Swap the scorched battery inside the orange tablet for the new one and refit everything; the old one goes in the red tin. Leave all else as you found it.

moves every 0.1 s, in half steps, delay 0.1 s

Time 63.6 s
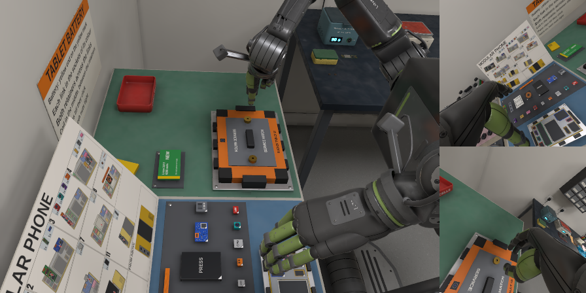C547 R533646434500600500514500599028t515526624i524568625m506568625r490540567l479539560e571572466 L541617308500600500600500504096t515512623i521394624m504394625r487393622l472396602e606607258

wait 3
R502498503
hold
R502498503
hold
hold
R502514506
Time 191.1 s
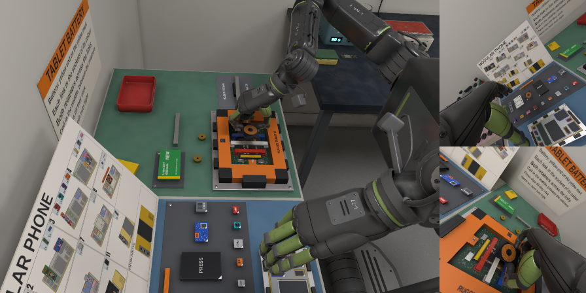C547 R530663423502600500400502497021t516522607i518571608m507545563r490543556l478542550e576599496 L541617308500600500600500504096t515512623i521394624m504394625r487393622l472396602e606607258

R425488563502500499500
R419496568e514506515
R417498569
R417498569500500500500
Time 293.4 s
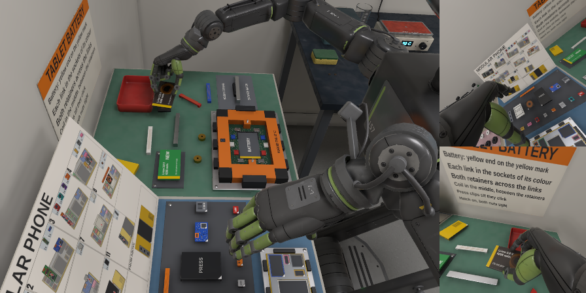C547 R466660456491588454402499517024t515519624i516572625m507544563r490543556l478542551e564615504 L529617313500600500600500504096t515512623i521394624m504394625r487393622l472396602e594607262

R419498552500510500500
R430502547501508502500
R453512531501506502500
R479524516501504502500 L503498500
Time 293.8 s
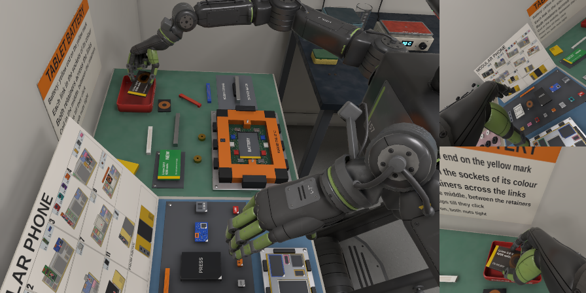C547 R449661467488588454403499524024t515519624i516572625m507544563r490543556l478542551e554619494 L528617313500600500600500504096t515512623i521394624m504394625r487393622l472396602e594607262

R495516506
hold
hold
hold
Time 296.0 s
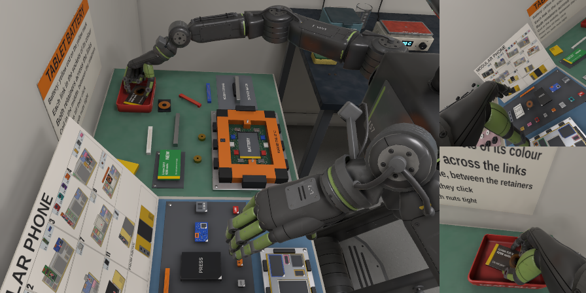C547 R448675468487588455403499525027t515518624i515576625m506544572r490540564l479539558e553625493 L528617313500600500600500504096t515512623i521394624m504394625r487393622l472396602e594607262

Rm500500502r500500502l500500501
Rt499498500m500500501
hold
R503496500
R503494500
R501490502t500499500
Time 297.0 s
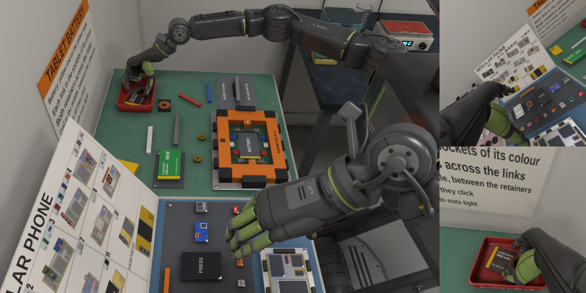C547 R448671468487588455403499525028t515517624i515577625m506544574r490540566l479539559e553623493 L528617313500600500600500504096t515512623i521394624m504394625r487393622l472396602e594607262

R503464500
R503464500
R503478500
hold
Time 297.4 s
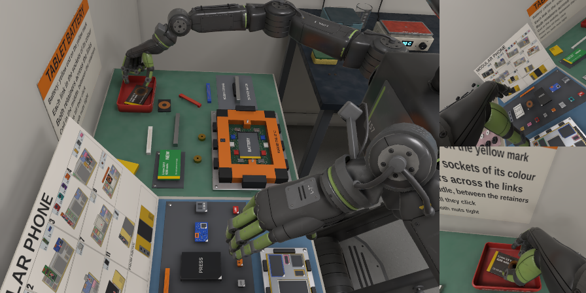C547 R448664468487588455403499525028t515517624i515577625m506544574r490540566l479539559e554620494 L529617313500600500600500504096t515512623i521394624m504394625r487393622l472396602e594607262

hold
hold
B496502500
B485507500
R506494498500500500500 B474512500
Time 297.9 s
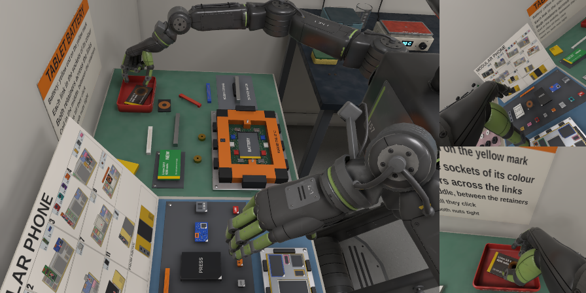C547 R448665468488588454403499525028t515517624i515577625m506544574r490540566l479539559e556620493 L529617313500600500600500504096t515512623i521394624m504394625r487393622l472396602e597607261

B470513500
B477510500
hold
hold
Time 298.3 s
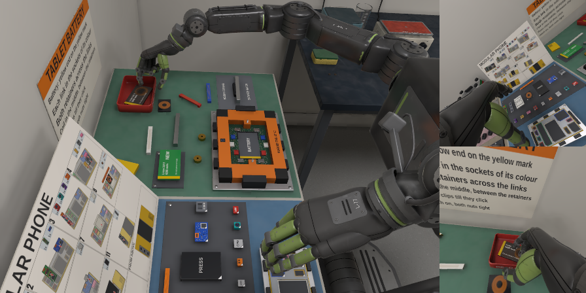C547 R462662462487588455403498525028t515517624i515577625m506544574r490540566l479539559e566620488 L544616307499600500600501504096t515512623i521394624m504394625r487393622l472396602e606607257

hold
hold
hold
hold
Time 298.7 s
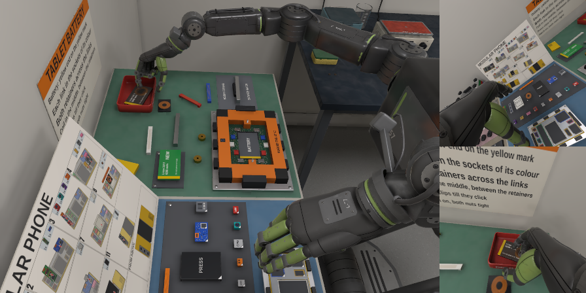C547 R458665463488588454403500525028t515517624i515577625m506544574r490540566l479539559e565620489 L539618308500600500600500504096t515512623i521394624m504394625r487393622l472396602e605607257

hold
hold
hold
hold
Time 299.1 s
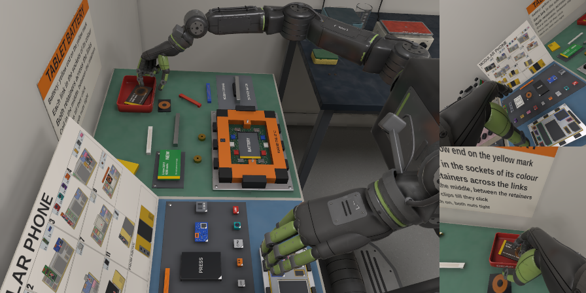C547 R460664463488588455403499525028t515517624i515577625m506544574r490540566l479539559e565620488 L540617308500600500600500504096t515512623i521394624m504394625r487393622l472396602e606607257

R508492484500498500500
R515488463500496500500
R522490440500492500500
R527496421500490500500
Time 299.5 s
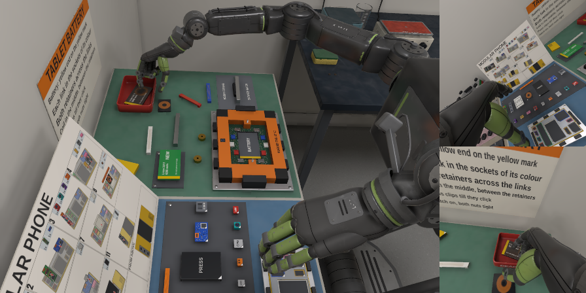C547 R461663458489588454403499523028t515517624i515577625m506544574r490540566l479539559e566619489 L540617308500600500600500504096t515512623i521394624m504394625r487393622l472396602e606607257

R527498408500488500500
R528498402500488500500e490486487
R531498403500488500500e492482486
R532496401500488500500e488484481
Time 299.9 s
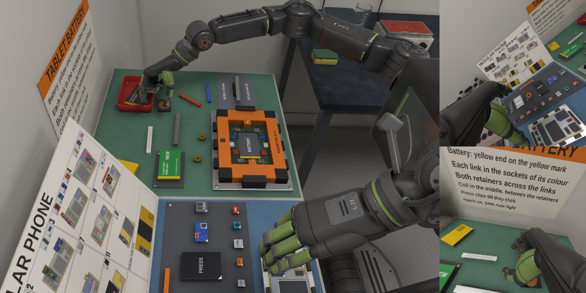C547 R467663437493588454401499514028t515517624i515577625m506544574r490540566l479539559e565616488 L540617308500600500600500504096t515512623i521394624m504394625r487393622l472396602e606607257

R532496404499488498500
R531498403499488498500
R531498403500488500500
R531498403500486500500e479490463
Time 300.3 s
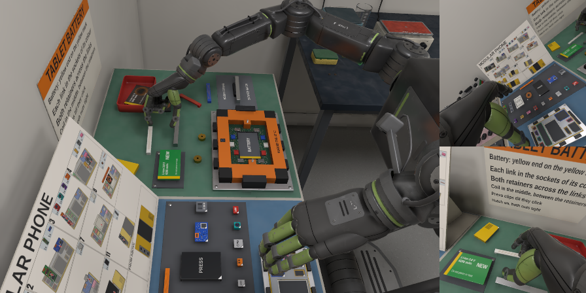C547 R474663416498588453400500505028t515517624i515577625m506544574r490540566l479539559e561614482 L540617308500600500600500504096t515512623i521394624m504394625r487393622l472396602e606607257

R528502412500488500500
R525510428500490500500
R515522458
R506530485
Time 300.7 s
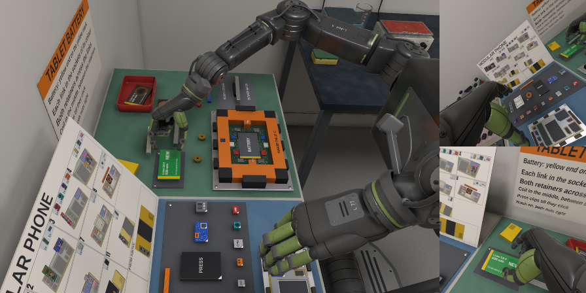C547 R480665397501589454400500497028t515517624i515577625m506544574r490540566l479539559e557614475 L540617308500600500600500504096t515512623i521394624m504394625r487393622l472396602e606607257

R502520499
hold
R504498502
R504498502
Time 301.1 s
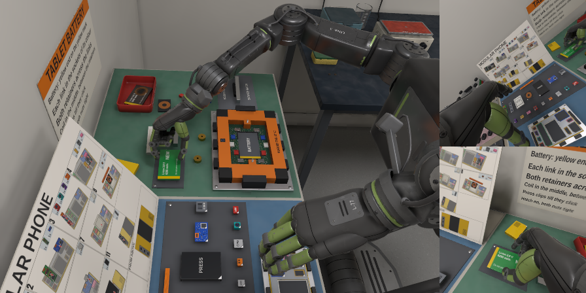C547 R480669397501588453400500497028t515517624i515577625m506544574r490540566l479539559e557615475 L540617308500600500600500504096t515512623i521394624m504394625r487393622l472396602e606607257

hold
hold
hold
R501508502499498498500
R501516502499496498500
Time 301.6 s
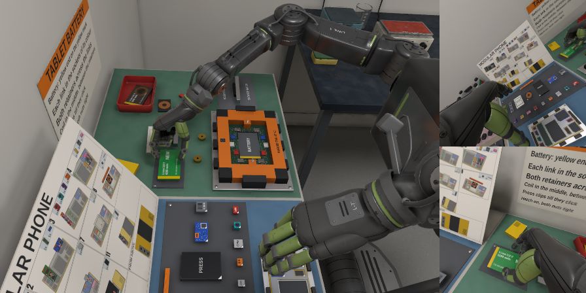C547 R480670397502588453400501496028t515517624i515577625m506544574r490540566l479539559e557616475 L540617308500600500600500504096t515512623i521394624m504394625r487393622l472396602e606607257

R501518502
R501514502
R502512503
R502508503
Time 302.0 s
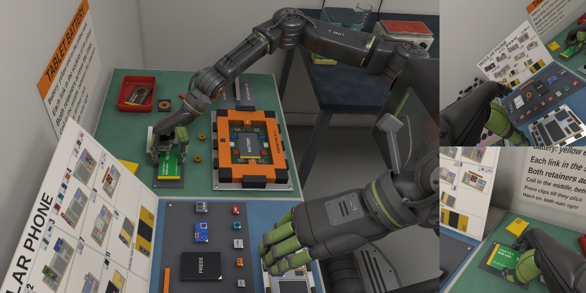C547 R480673397503588453400501495028t515517624i515577625m506544574r490540566l479539559e557618475 L540617308500600500600500504096t515512623i521394624m504394625r487393622l472396602e606607257

hold
Ri500499500
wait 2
Rt500505500i500495500
hold
Ri500494500
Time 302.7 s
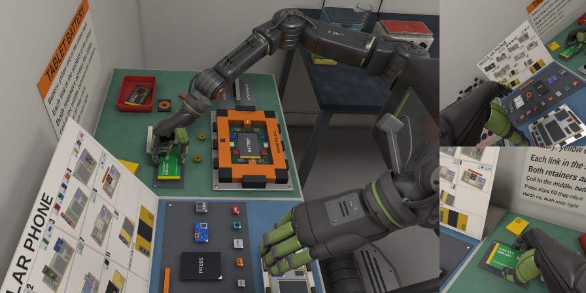C547 R480674397503588453400501495024t515520624i515575626m506544574r490540566l479539559e557618475 L540617308500600500600500504096t515512623i521394624m504394625r487393622l472396602e606607257

Rt500504500i500494500
Rt500499500i500494500
R503502500t500504499i500495499
Rt500508498i501491498m500500498r500500498l500501498
Rt501513498i501488497m500500497r500500497l501500497
Rl501501497
Rm500500497r500500497l501501497
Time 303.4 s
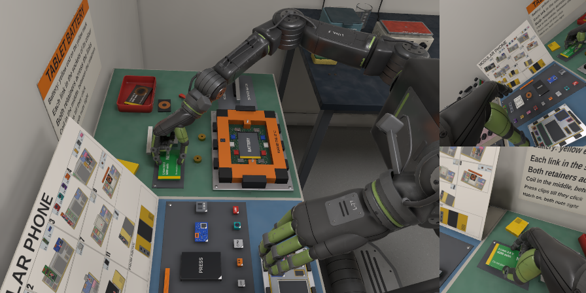C547 R480674397503588453400500495023t515520624i515573626m506544572r490540564l479539557e557619475 L540617308500600500600500504096t515512623i521394624m504394625r487393622l472396602e606607257

Rm500500497r500500497
Rm500500497l500500498
Rm500500497r500500497l500500498
R503490500e498492497
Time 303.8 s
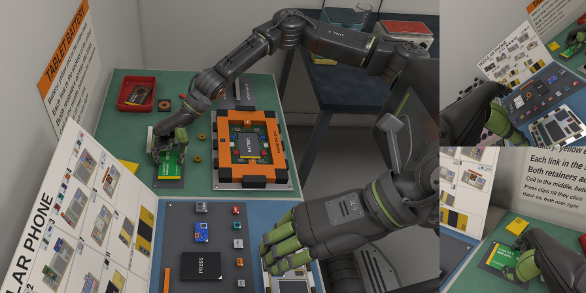C547 R480674397503588453400500495023t515520625i515573626m506544568r490540560l479540554e557619475 L540617308500600500600500504096t515512623i521394624m504394625r487393622l472396602e606607257

R503472500m500500497r500501497l500501498e500480500 Le500500500
R511450504t500511498i501490498m500500497l500501498
R530440512t500510498i501491498r500501498
R552442521t500511498i501490498m500501498r500501498l500501499
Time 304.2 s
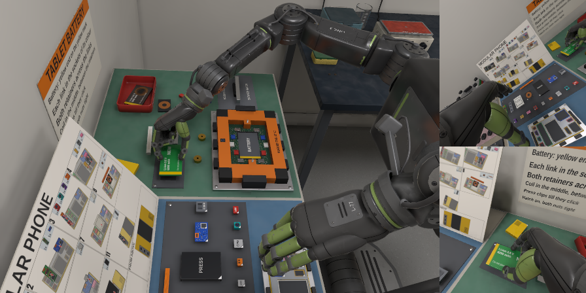C547 R482665398503588453400501495023t515520625i515573626m506544564r490541557l478541552e559613478 L540617308500600500600500504096t515512623i521394624m504394625r487393622l472396602e606607257

R577472531t501512498i502489498
R592492537i502488497m500501499r500501499e547488567
R595498538r499502499e551492566
R595500538500502500500e555498564
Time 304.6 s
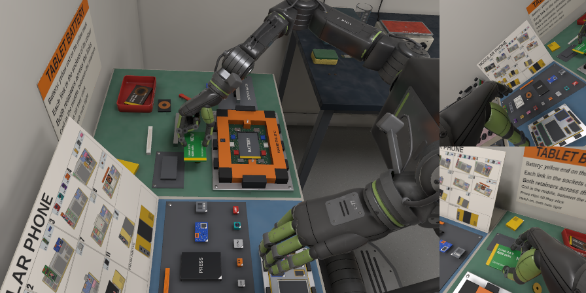C547 R501662405502588453400500495024t515520625i516573625m506545563r490542556l478542551e569610492 L540617308500600500600500504096t515512623i521394624m504394625r487393622l472396602e606606257

R594500536e556500556
R597498536
R597498536
R590504534499500498500
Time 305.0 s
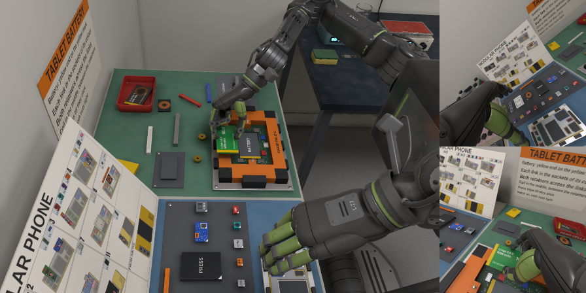C547 R521662413501588453400500497024t515520625i516572625m506545563r489543556l478542551e582611504 L540617308500600500600500504096t515512623i521394624m504394625r487393622l472396602e605607257

R576516530
R554526521
R525532509
R508528501
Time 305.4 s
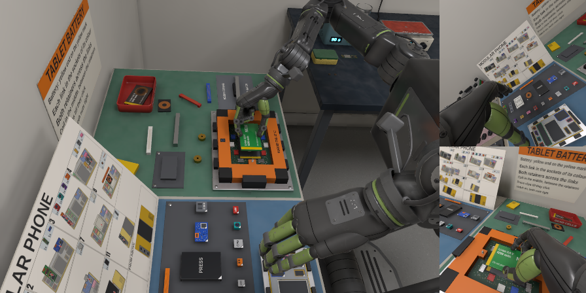C547 R533667417502588453400500497024t515520625i516572625m506545563r489543556l478542551e591616510 L540617308500600500600500504096t515512623i521394624m504394625r487393622l472396602e605607257

hold
hold
hold
hold
hold
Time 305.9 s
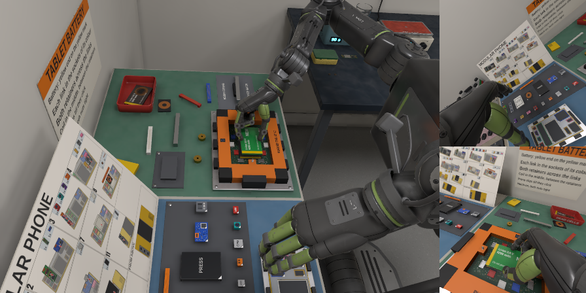C547 R533669417502588453400500497024t515520625i516572625m506545563r489543556l478542551e590616510 L540617308500600500600500504096t515512623i521394624m504394625r487393622l472396602e605607257

hold
R501498502
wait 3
R500502500e497492500
R500506500500502500500
R500508500500504500500
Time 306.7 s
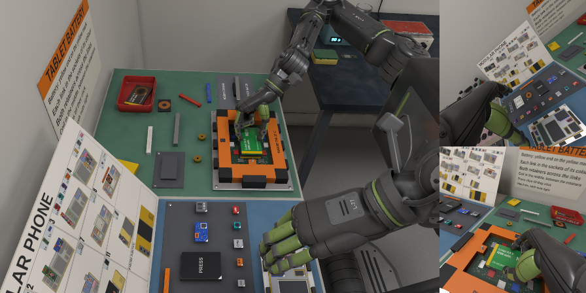C547 R533669417502588453400500497024t515520625i516572625m506545563r489543556l478542551e590615510 L540617308500600500600500504096t515512623i521394624m504394625r487393622l472396602e606606257

R502508499
R502502499
hold
hold
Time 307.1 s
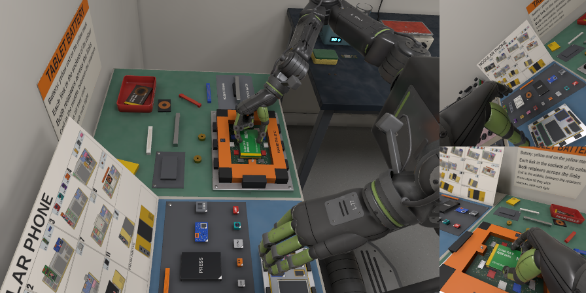C547 R533671417501588453400500498024t515520625i516572625m506545563r489543556l478542551e589616509 L540617308500600500600500504096t515512623i521394624m504394625r487393622l472396602e606606257

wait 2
R501498502
hold
R502502503
R503504500
R503502500
R503502500
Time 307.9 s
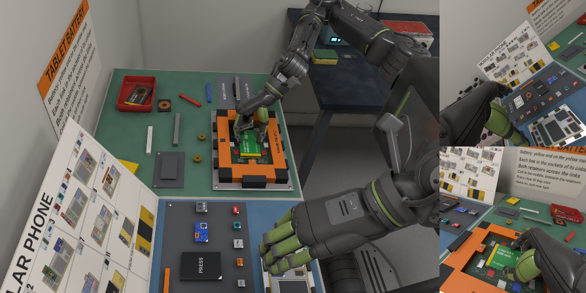C547 R533672417501588453400501498024t515520625i516572625m506545563r489543556l478542551e589617509 L540617308500600500600500504096t515512623i521394624m504394625r487393622l472396602e606606257

R501502502
R501502502
hold
R503500500
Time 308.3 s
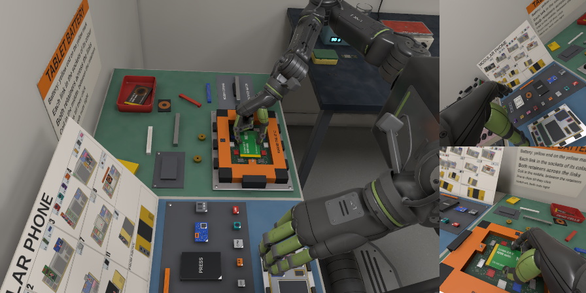C547 R533672417501588453400500498024t515520625i516572625m506545563r489543556l478542551e589617510 L540617308500600500600500504096t515512623i521394624m504394625r487393622l472396602e606606257

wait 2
Rt500512498i500490498r500500501
Rt500506498i500495499m500499504l501499503
Rt500500499i499501500m500499509r500498505l501498507
R501498502t500497500i499504500m500500508r500497509l500498505
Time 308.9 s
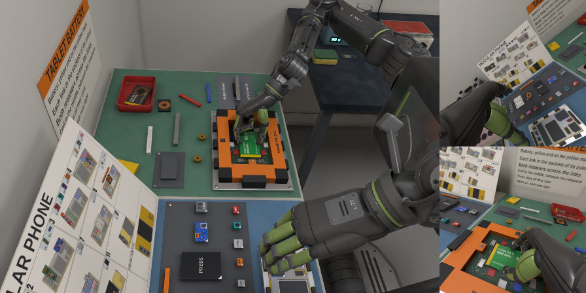C547 R533673417501588453400501498024t515520624i515573625m506544567r490542558l479541554e589617509 L540617308500600500600500504096t515512623i521394624m504394625r487393622l472396602e606606257

Rm500500506
Ri500504500m500499503l500500502
Ri500501500m500500502r500500502
R500496500
R502494499m500500501l501500501
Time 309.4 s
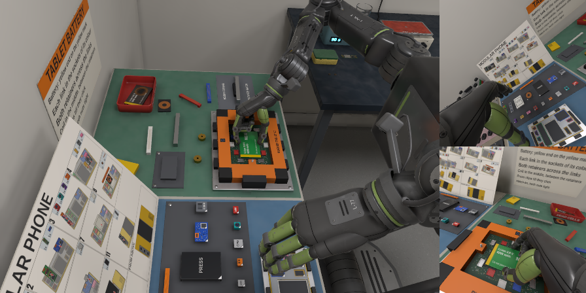C547 R533672417501588453400501498028t515517625i515577625m506544574r490540566l478540558e589617509 L540617308500600500600500504096t515512623i521394624m504394625r487393622l472396602e606606257

R503492500
R503488500
R501482502l500500501
R501474502
